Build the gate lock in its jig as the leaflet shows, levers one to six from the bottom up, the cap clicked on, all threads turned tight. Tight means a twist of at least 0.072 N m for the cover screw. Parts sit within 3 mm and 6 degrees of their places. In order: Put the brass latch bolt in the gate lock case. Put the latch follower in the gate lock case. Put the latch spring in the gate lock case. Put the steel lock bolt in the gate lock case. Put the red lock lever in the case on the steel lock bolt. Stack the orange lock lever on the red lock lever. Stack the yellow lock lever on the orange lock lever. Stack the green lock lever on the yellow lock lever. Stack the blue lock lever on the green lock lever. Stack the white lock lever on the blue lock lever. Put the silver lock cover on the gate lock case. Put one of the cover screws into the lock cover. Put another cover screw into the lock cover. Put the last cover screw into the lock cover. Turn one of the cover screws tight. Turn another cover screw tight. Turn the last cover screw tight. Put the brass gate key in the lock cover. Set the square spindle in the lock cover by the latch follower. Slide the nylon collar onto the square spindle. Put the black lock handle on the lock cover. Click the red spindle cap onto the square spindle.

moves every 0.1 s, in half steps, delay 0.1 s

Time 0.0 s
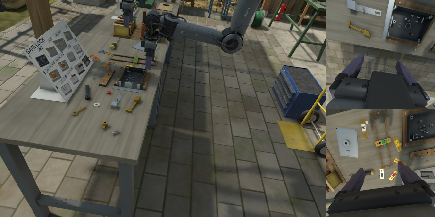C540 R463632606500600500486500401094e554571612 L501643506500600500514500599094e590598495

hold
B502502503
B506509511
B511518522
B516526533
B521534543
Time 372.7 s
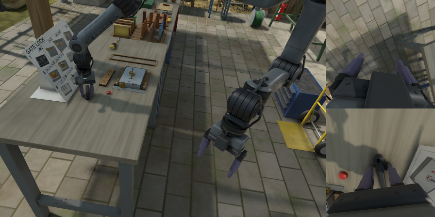C540 R421689494500600500404500473040e474567493 L555639354488598487428500569094e622596428

hold
hold
hold
hold
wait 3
R500482500
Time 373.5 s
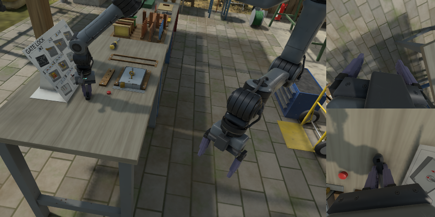C540 R421689494500600500404500473018e474567493 L555639354488598487428500569094e622596428

R500460500
R499434496
R500416500
R504406505
R512408514502504499500e510454435
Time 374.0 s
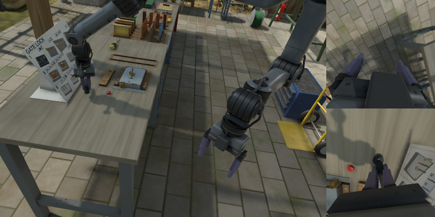C540 R421676493500600500404499473018e477561475 L555639354488598487428500569094e622596428

R536434535502508499500e513470451
R559466558500512500500e520492469
R573490569500514500500
R575498573502516499500
R573500571502516499500
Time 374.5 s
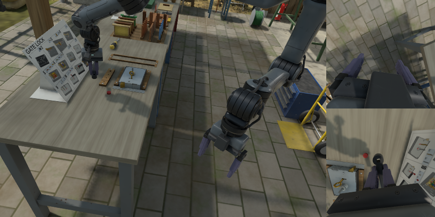C540 R433661504499600500402499481018e482555463 L555639354488598487428500569094e622595428

R575500573502516499500
R575500570499516498500
R575502570499516498500e502520517
R573500571500514500500e502520520
R573500571502514499500e503524524
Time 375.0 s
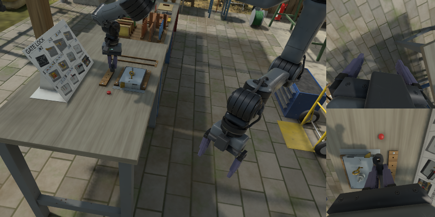C540 R453661524500600499400500496018e485561465 L555639354488598488428500569094e622595428

R573500571502516499500e501526531
R572502570500516500500e499528535
R567510564500514500500
R556518555500512500500
R535528533500508500500
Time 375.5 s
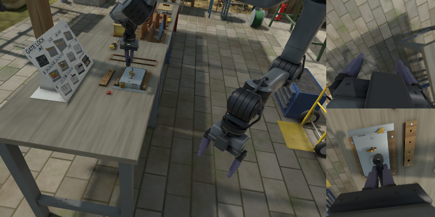C540 R473662543500600500401500511018e486568473 L555639354488598488428500569094e622595428

R513532512
R501520502
hold
R500500500
hold
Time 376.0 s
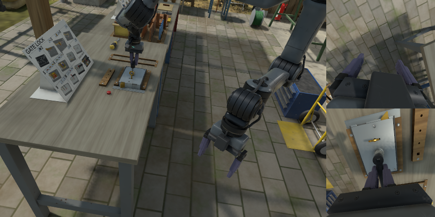C540 R478668548500600500401500514018e487572477 L555639354488598487428500569094e622595428

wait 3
R499506498
R497514500
R498512501
hold
hold
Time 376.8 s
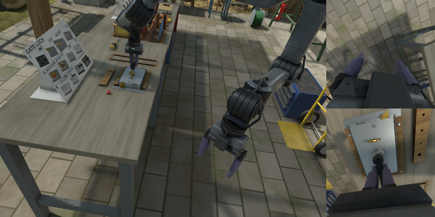C540 R478670548500600500401500514018e487572478 L555639354488598487428500569094e622595428

hold
hold
R499510498
R499520498
R500522500
R501520502
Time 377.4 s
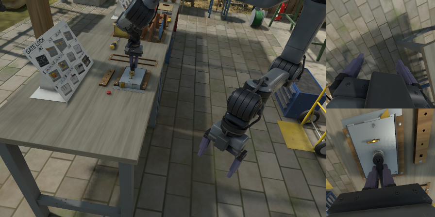C540 R477673547500600500401500514018e488573478 L555639354488598487428500569094e622595428

R500512500
hold
R500500500
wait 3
R500500500500500500511
hold
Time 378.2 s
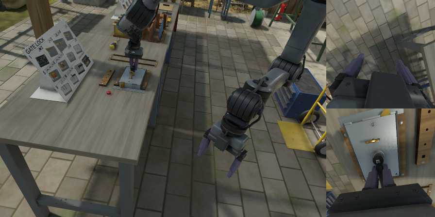C540 R477676547500600500401500514018e488573479 L555639354488598487428500569094e622595428

hold
hold
hold
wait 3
R500480500
R499460498500502500515
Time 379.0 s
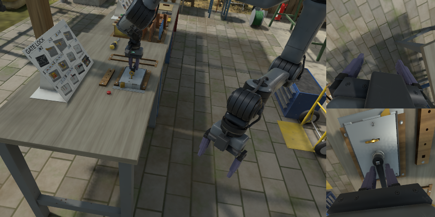C540 R477676547500600500401500514029e488573479 L555639354488598487428500569094e622595428

R488442486500504500500
R479436467500510500500
R463458442500518500500e482452452
R450484422500524500500
R445496413499528498500
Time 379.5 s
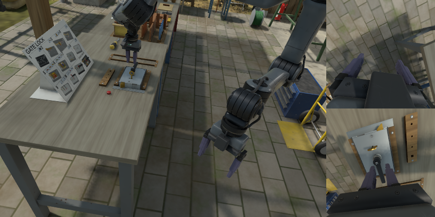C540 R473662540499600500402499522035e485566471 L555639354488598487428500569094e622595428

R445500413502528499500
R445500413500526500500
R444500411500528500500
R443500414500528500500
R447506416500526500500
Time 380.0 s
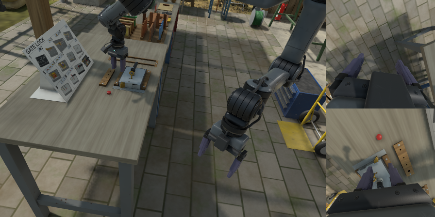C540 R457662516500600500412500547044e484553459 L555639354488598487428500569094e622595428

R458532431500522500500e493484495
R469558453500516500500e492508512
R483572478e501536526
R496576493e519556528
R503564500
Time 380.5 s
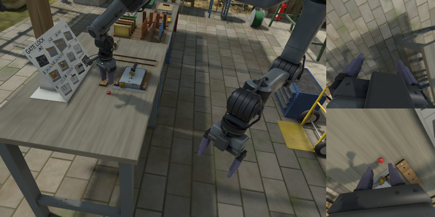C540 R447673500501600500421500561044e483552459 L555639354488598487428500569094e622596428

R501544502
R498520501
R500506500
hold
R500500500
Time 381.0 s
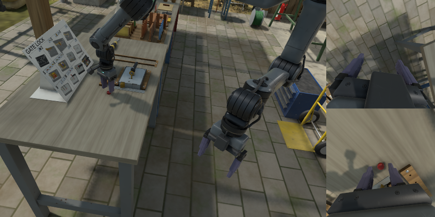C540 R447683500500600500421500561044e485560464 L555639354488598487428500569094e622595428

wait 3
R501512502
R501524504501500502500
R501528504
R500522500e506518513
R499512498e507514508
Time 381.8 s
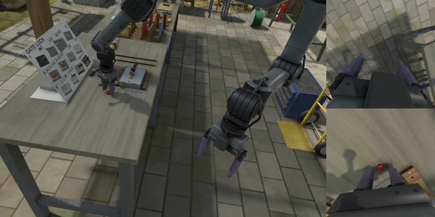C540 R447687501500600501421500561044e486563466 L555639354488598487428500569094e622595428

hold
R500500500
R500500500500500500460
R500500500500500500460
R500500500500500500460
R500500500
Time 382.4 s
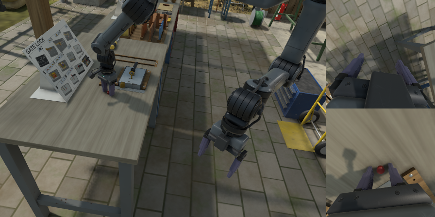C540 R447689501500600500421500561044e486564467 L555639354488598487428500569094e622595428

R500500500500500500460
R500500500500500500473
hold
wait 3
R500480500
R500456500
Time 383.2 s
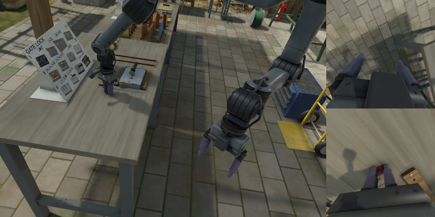C540 R447689501500600500421500561021e486564467 L555639354488598487428500569094e622595428

R500432500
R501414502
R506402510500494500500
R517406522499482498500
R537440548500460497500
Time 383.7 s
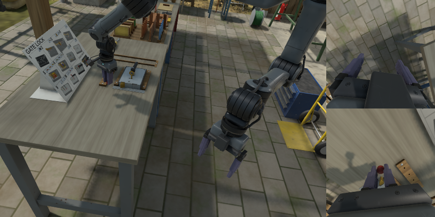C540 R448669502499600500420499560021e488554456 L555639354488598487428500569094e622595428

R555474572502440499500e518528508
R564494585500430500500
R562500586500430500500
R562502586499430498500
R564502585499430498500
